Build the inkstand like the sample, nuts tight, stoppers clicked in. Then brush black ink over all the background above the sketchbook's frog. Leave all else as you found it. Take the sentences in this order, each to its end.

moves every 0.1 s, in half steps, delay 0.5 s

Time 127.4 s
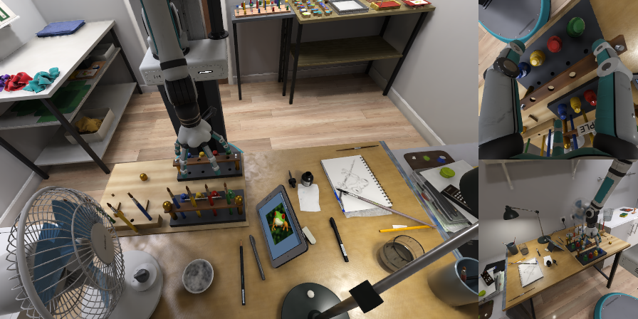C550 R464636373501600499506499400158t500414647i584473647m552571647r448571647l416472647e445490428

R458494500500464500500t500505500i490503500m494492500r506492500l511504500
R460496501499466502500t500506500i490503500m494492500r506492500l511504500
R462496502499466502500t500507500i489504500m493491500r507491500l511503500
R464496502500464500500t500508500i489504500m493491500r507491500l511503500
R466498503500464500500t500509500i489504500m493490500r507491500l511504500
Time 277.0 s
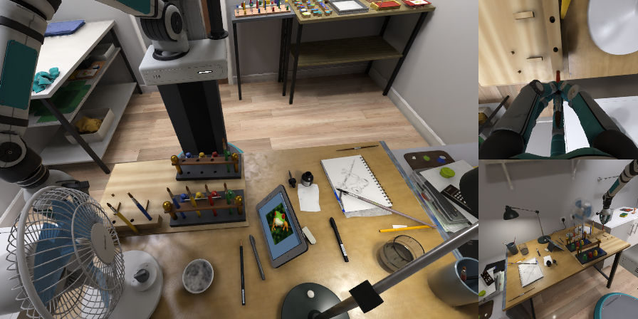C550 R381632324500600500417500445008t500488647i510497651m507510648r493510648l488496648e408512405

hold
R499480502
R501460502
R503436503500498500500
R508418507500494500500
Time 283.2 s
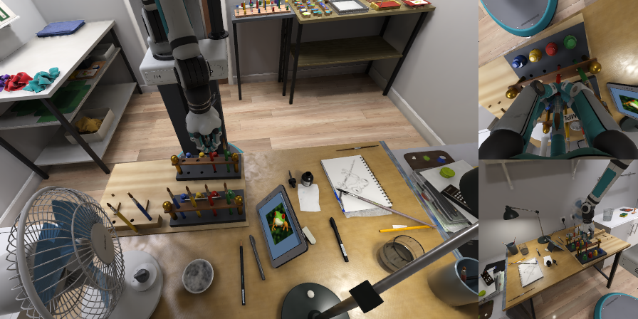C550 R472626374498600498526499404004t500490646i509498647m505508647r494508647l490497647e446486436

R499508502
R498508501
R498506501
R498498501
hold
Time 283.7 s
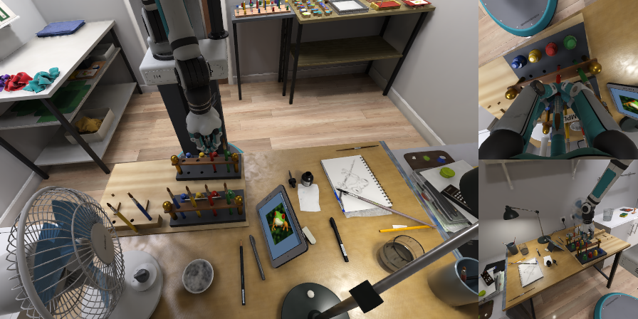C550 R472627374498600498526499404004t500490646i509498647m506508647r494508647l490497647e447486435

hold
hold
hold
hold
R499492502
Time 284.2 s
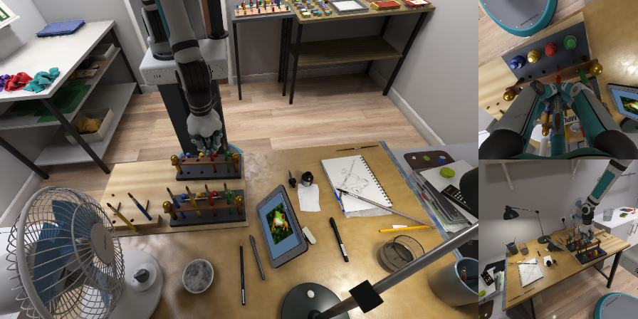C550 R472628374498600498526499404004t500491646i509498647m506508647r494509647l490497647e447487434

R499488502
R497490503
hold
R498498501
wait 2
R499502502
R499506502
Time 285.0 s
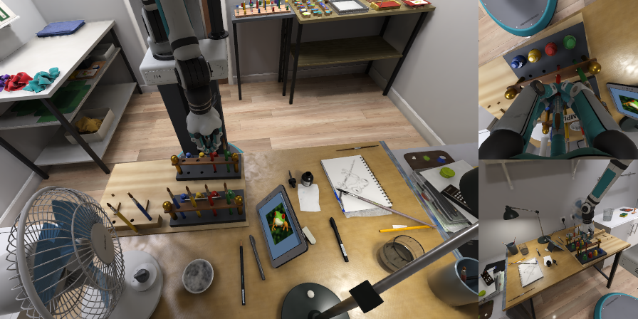C550 R472627374498600498526499404004t500491646i509498647m506508647r494508647l490497647e447486435

R498508501
R498506501
R498506501
R498498501
hold
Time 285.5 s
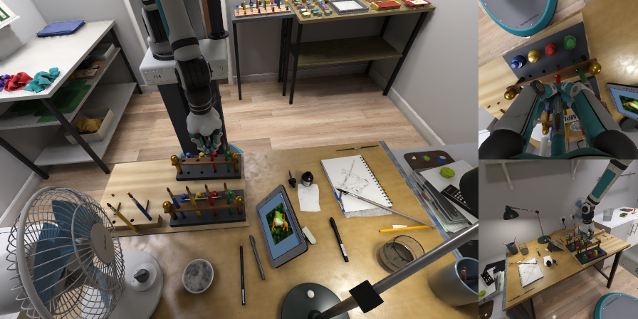C550 R472627374498600498526499404004t500491646i509498647m506508647r494509647l490497647e447486435

hold
hold
hold
hold
R499492502
R499488502
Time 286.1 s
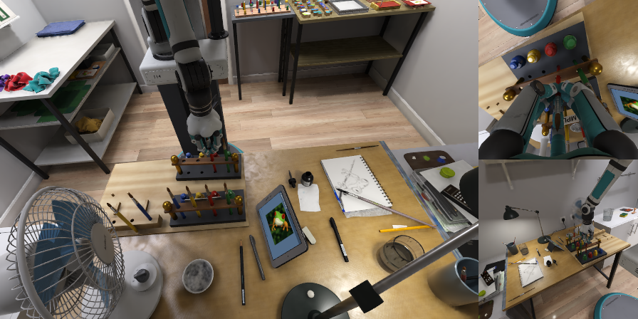C550 R472628374498600498526499404004t500491646i509498647m506508647r494508647l490497647e447487434

hold
R497496503
hold
R498498501
hold
R498500499t499519487i469508474m482478480l527510480
R498504499
R498506499
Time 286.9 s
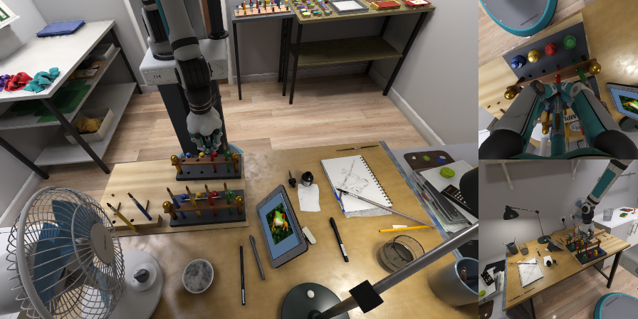C550 R472627374498600498526499404004t500491646i509498647m506508647r494509647l490497647e447486435

R499508502
R499508502
R498498501
hold
hold
hold
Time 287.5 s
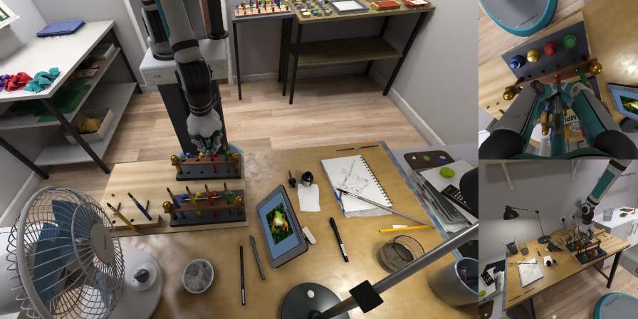C550 R472628373498600498526499404004t500490646i509498647m505508647r494509647l490497647e447487434

hold
hold
R499492504
R499488504
R498490501
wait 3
